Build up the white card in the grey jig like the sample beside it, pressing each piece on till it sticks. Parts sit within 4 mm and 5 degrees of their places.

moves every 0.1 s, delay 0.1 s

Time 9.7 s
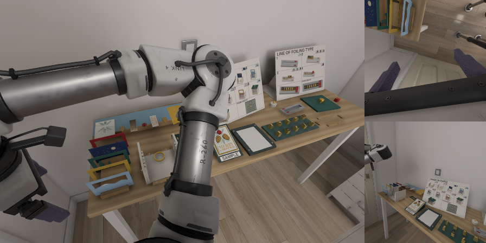C542 R432589287499599515573511432110e510542324

hold
R499500501
R495501503500502503500
R489502508501504507500
R482502514501506510500e508502499
R476501521501509514500e511502498
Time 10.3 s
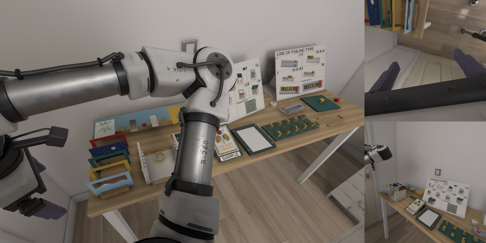C542 R429589290493599516569516430110e511543324

R470499529502511519500e515504498
R466497536503512523500e517507499
R464493544504513526500e520508498
R464488551506513528500e522509497
R467481556507511530500e524510495
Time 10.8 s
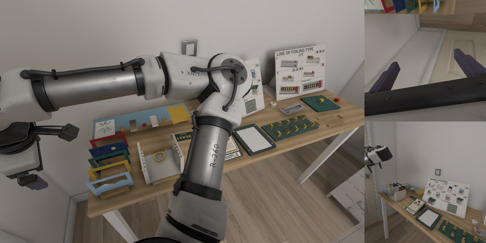C542 R411588309460588525541541419110e519545323

R472475558508509531500e527511494
R480471559509508531500e528512493
R487468557511505531500e529513492
R495466553512501529500e529513490
R503468545513498526500e529512488
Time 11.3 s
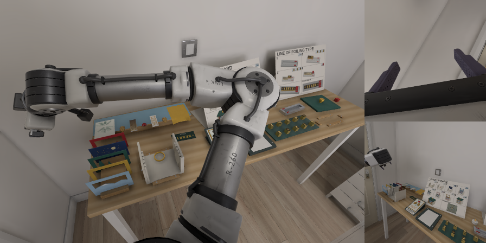C542 R399573339425550544499565424110e532551320

R509472536514496522500e528513488
R514477527514493518500e526515488
R517485518513491514500e525514487
R519493511512490510500e523513487
R520501504510489506500e521513487
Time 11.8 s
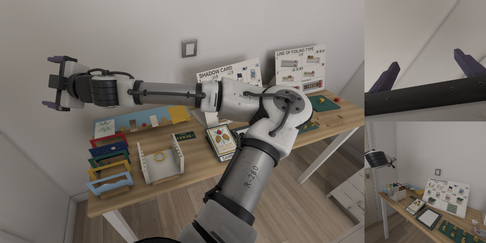C542 R405561355409510541482578441110e546556313

R520507500509489503500e519512487
R519512497508490500500
R518515496506491498500
R516515496504492497500
R513514496503493497500e508505493
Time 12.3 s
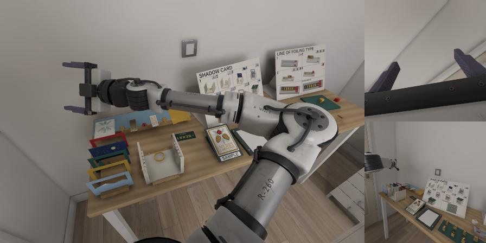C542 R416566354403504524491586450110e556562306

R509511496502495498500
R506508498501497498500
hold
hold
R500500500
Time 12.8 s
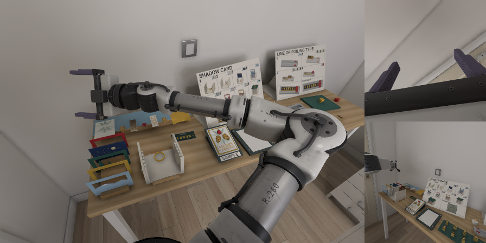C542 R419571353402507518497588452110e559563304

Re501505501
Re501510502
Re501511502
Re501511502
Re501511502
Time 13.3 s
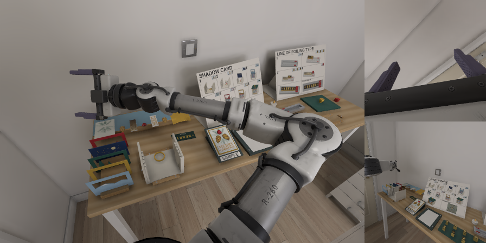C542 R419571353402507518497588452110e559566304

R500500500e501512502
R500501500e501513502
Re499513503
Re501515502
Re499517503
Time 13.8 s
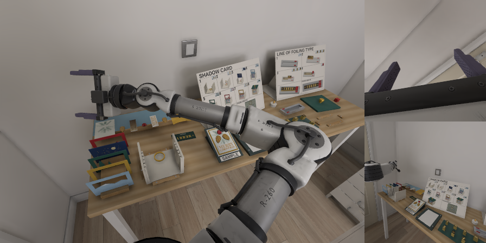C542 R419571353402506518497588452110e560573306

Re499518503
Re497521504
R501501501501500499460
R506505504501498496460
R512509507501496492460e497527502
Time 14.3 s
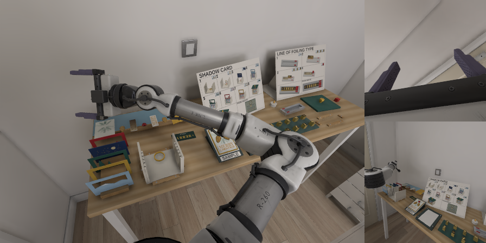C542 R420571353402507517498588453110e559582307

R518514511502494488500e496527503
R523518515502492486500e497512502
R528520516503492484460e498499501
R532525517504493483460e500495500
R536528521505495482466
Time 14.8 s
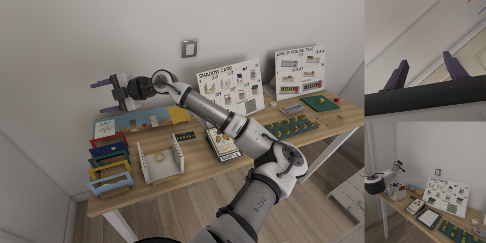C542 R432581361405531507526587458070e558591308

R539531523505497482500
R541531524505501483500
R542532525505504484500
R542533526505507486500
R542534526504510488500
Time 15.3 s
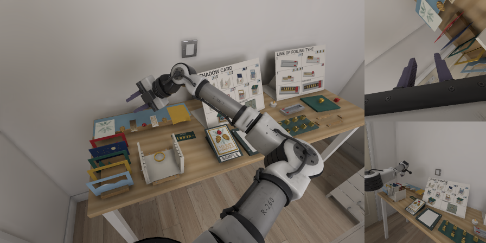C542 R454598374419558511552578466036e562585304

R541534524503514490500
R540532523503517491500
R537530521503518493500
R534528519502518494500
R532525518502519496500e507492488
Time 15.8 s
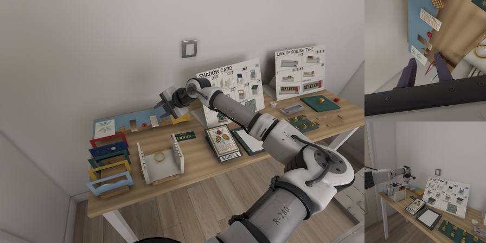C542 R475616387436569535553572455036e568580296

R530523516502519497500e506491489
R528522514502519497500e504489492
R527521513502519497500
R526520512503519498500
R524519512503519498500
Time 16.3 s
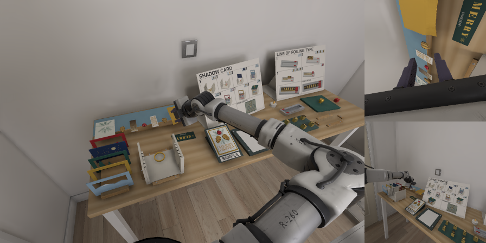C542 R490628395456570557538571441036e571575291

R522517511502518498500
R518514508502515498500
R514510505502511499500
R509506504501508499500
R504503502
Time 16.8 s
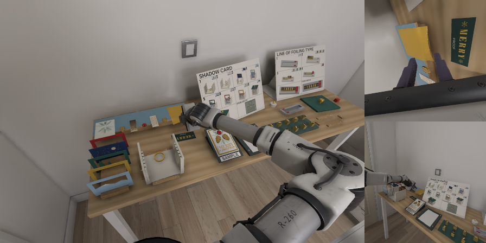C542 R500636399475568569523573436036e571578290

hold
hold
R498505507
R495510514
R493513517501499500500
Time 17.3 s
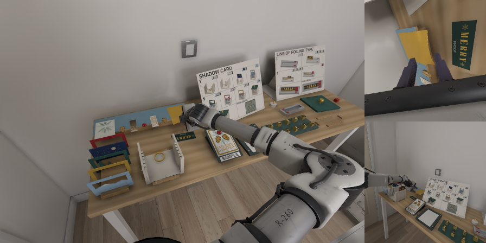C542 R500637402477568569522573435036e571580292

R494513517e491508514
R495512515500499500500e492505514
R495511513e492505512
R495511512
R496510511
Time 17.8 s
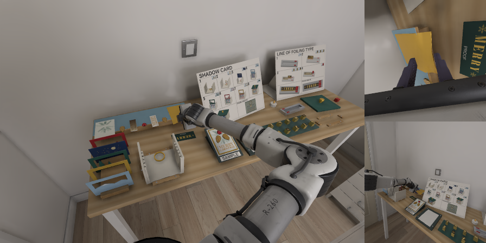C542 R497644410475568569523573436036e566583299

R498503508
R499497504500500500464
R500493501
R500492499
R500492498
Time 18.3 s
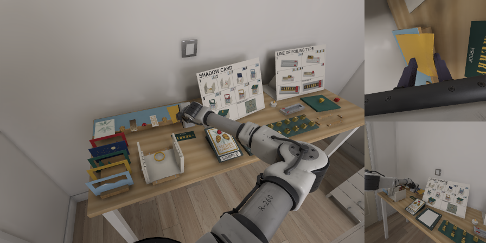C542 R496644412475568569523573436027e564584302

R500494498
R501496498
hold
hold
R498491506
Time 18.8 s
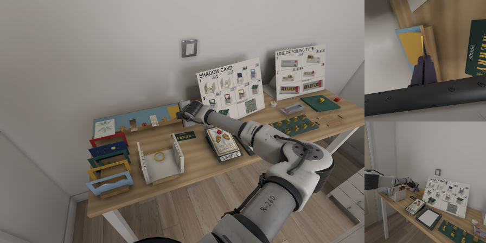C542 R496641412475568569523573436001e565583301

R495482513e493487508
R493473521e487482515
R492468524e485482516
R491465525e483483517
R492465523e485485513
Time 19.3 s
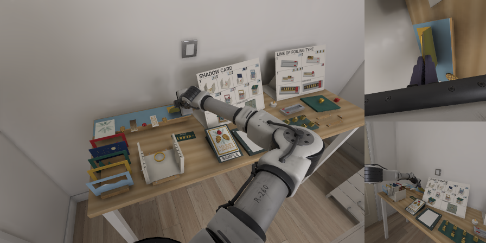C542 R493629421475568569523573436004e560576306

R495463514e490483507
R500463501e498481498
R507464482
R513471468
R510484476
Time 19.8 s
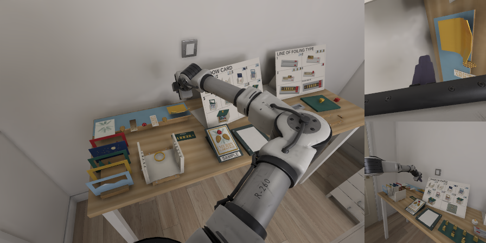C542 R493610421476568569523573436000e557566307

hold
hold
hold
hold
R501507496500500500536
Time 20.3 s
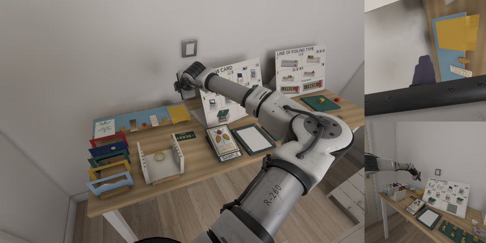C542 R495607417476568569523573436000e561564302

R502517492
R504526488
R505532485
R506537482
R506539481
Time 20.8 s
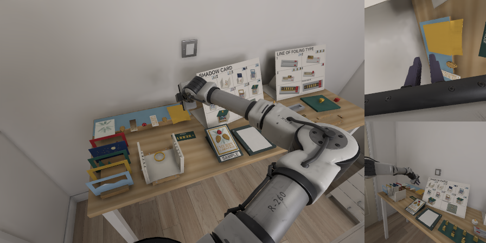C542 R497619411476568569523573436024e564568299

R506537483
R504531485e507516492
R504523489
R503515492
R501508496
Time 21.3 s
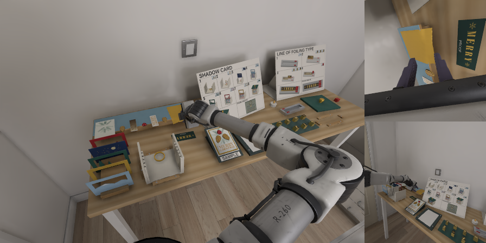C542 R499636403475568569523573436036e569578294

hold
hold
hold
R498505507
R496511514
R494514517
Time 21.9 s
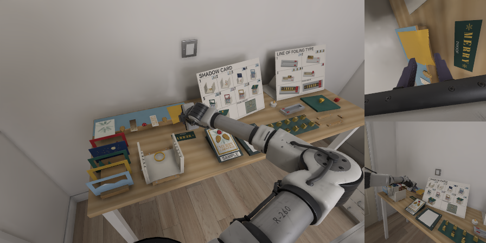C542 R499638404475568569523573436036e569580294

R494513516
R495512514e491505513
R497511512500500500500
R497506509
R497502506
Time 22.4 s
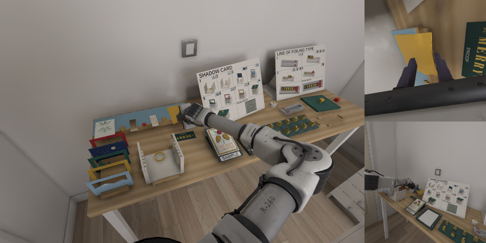C542 R496645412475568569523573436036e564584301

R498496504
R500492501500500500464
R501491499
R501492498
hold
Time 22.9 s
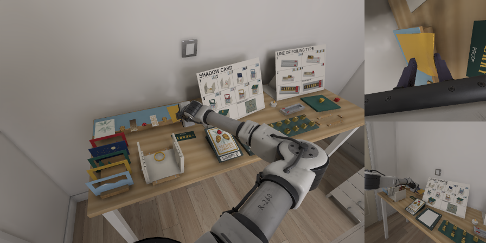C542 R496643413475568569523573436029e563583302

hold
R500500500
hold
hold
R498493504
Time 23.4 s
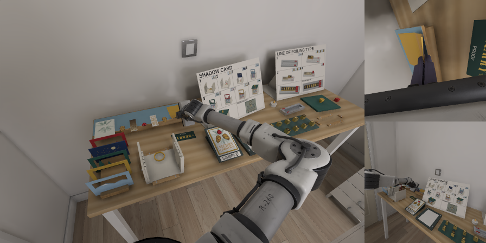C542 R496642413475568569523573436001e564582302

R497487508
R496485511
R496485511
R496485510e494489506
R496485510e493489507
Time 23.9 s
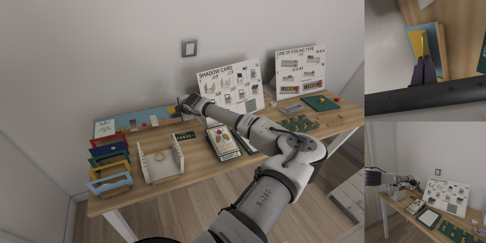C542 R494636417475568569523573436001e561579305

R496484510e493491507
R496485510e493493507
R497486509e494492505
R497488508e495494504
R498492505
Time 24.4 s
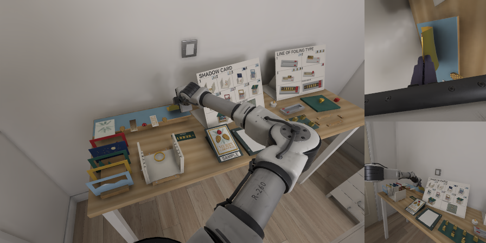C542 R492628422475568569523573436001e558574308

hold
hold
hold
hold
hold
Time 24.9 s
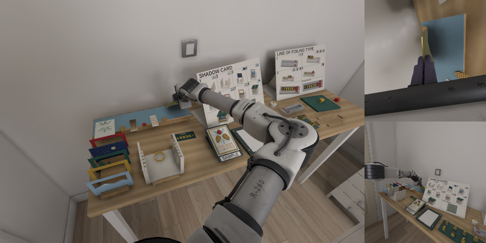C542 R492626424475568569523573436001e557573309

R499491504
R498481506
R498472503
R501468495
R508467481
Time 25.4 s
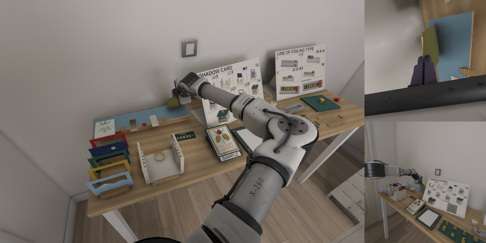C542 R491619425475568569523573436001e556570309

R514468467
R518470460
R521472460
R525474462e521483459
R528475463
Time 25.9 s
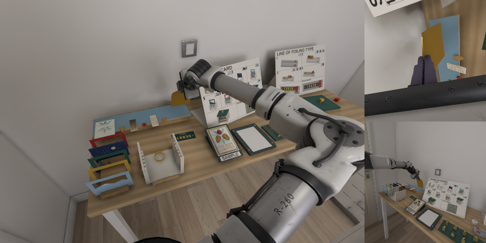C542 R499601409476568569523573436001e566560294

R532475465
R536477468499499500500
R540480472
R544483475
R547487479
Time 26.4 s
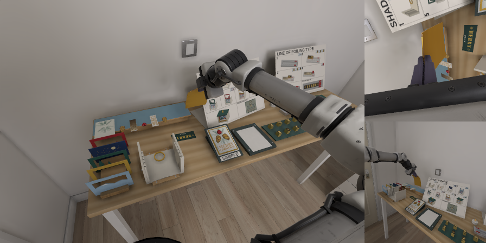C542 R518588391476568569523573436001e576556271

R549491483500499501500
R551497489
R553503493
R552510498
R550516502
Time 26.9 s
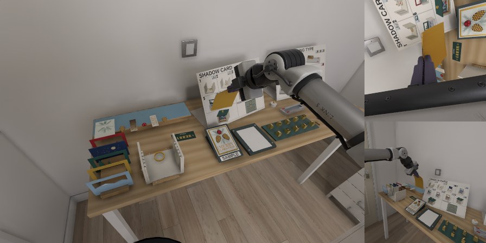C542 R545585383475568569523573436001e581565257

R546523506
R543528510
R539534513
R534538515
R529541517
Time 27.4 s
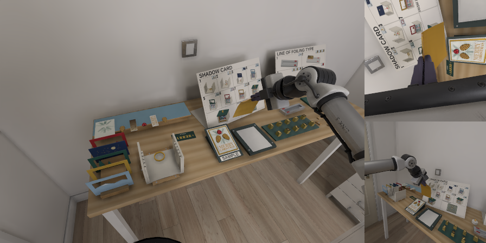C542 R570598387475568568523573436001e583577258

R526541517
R525539511
R525533505501500500500
R523522499
R517513497
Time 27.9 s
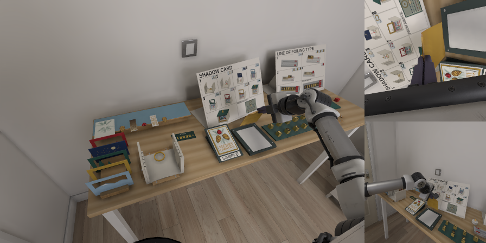C542 R585619394474568568524573436001e581590265

R508506498
R502502499
hold
hold
R495504506
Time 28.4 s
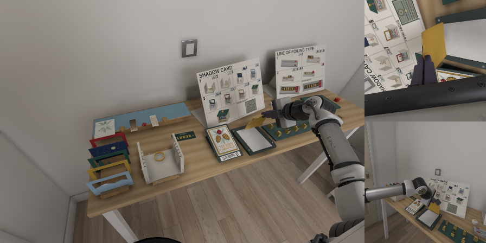C542 R589623393475568569524573436001e581592265

R490509511
R487512514
R488512514500501500500
R492513510
R496514503
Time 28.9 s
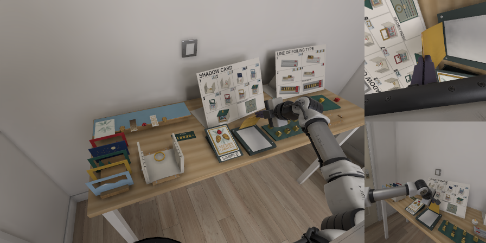C542 R584628398475568569523573436001e580593270

R502512491
R506509483
R508508479
R507510479
R506512481
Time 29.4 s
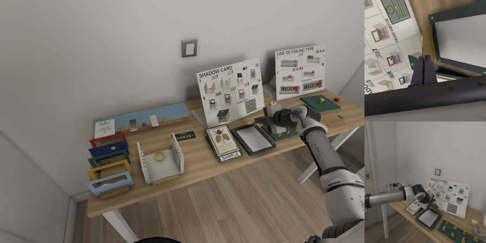C542 R585634393475568569523573436001e581597264

R506513482
R506513485
R504511488
R502507494
R501502498
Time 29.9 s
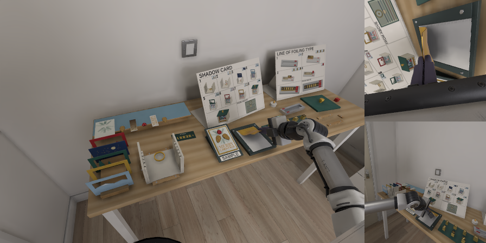C542 R588640385475568569523573436001e581601256

hold
hold
R501506496
R502513492
R503517491
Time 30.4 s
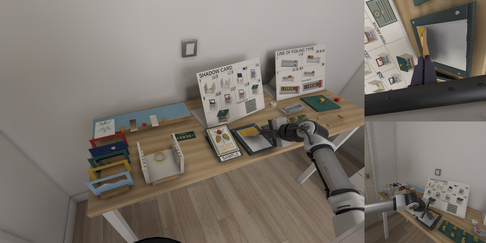C542 R589642383475568569523573436001e581602255

R503518492
R502517494
R501515495
R501513497
R501510498500500500512
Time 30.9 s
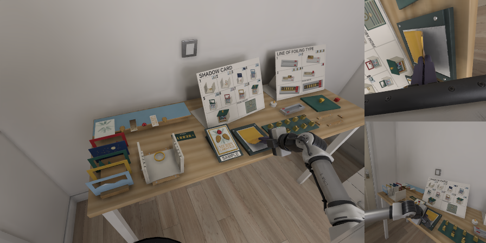C542 R590651379475568569523573436001e580607252

R501506499
hold
R500501500
hold
hold
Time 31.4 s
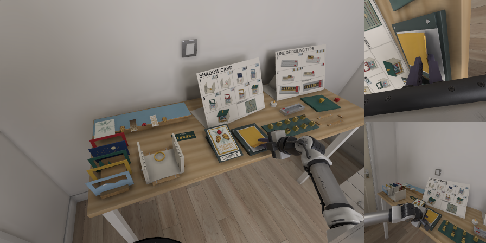C542 R590654379475568569523573436013e580609252

hold
hold
R502499494
R504498489500499499500
R504498488500495496500
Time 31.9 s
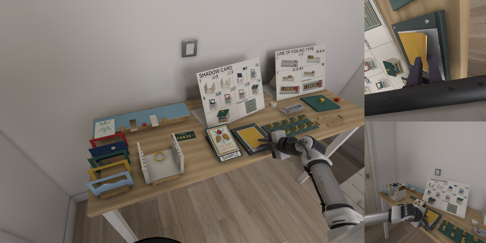C542 R591654378475568569523573436013e580609251

R503498491499491492500
R501497495499485486500
R500497499499479481500
R499497501499477479500
R499497501499476478487
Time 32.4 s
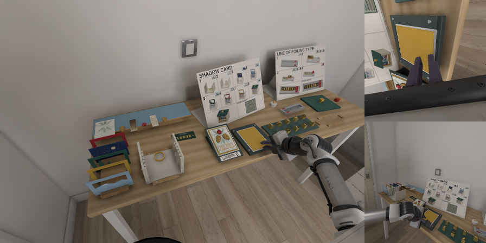C542 R592652374475574562551565443013e581605251

R500496501499475478500
R500496501499475479500
R500496501498474481500
R499496501498473482500
R500496501498472483500
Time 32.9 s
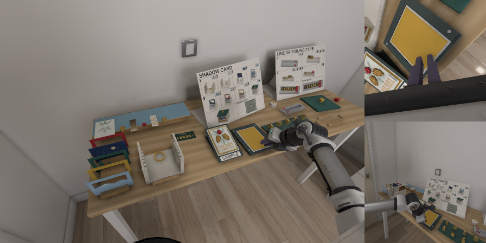C542 R592650375480584550591535477002e582598257

R500497501497472483500
R500496501497474485500
R500497501497478487500
R500497501498484490500
R500498500499489493500
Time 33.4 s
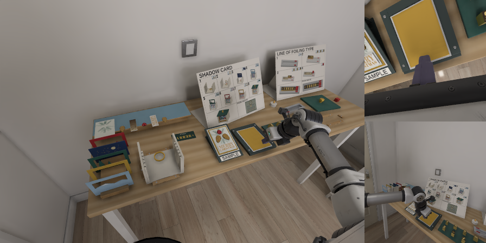C542 R592648375485592537597506524000e581592265

R500499500500494496500
R500500500500498499500
hold
hold
R499508503
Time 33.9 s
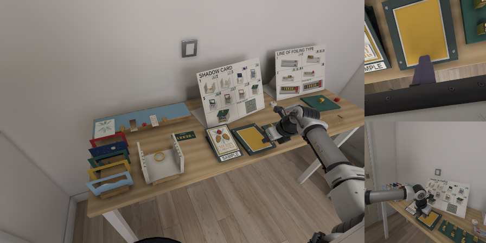C542 R592648375487593535594500534000e581590266

R498515506
R497517508
R498515507
R499513504
R499510502
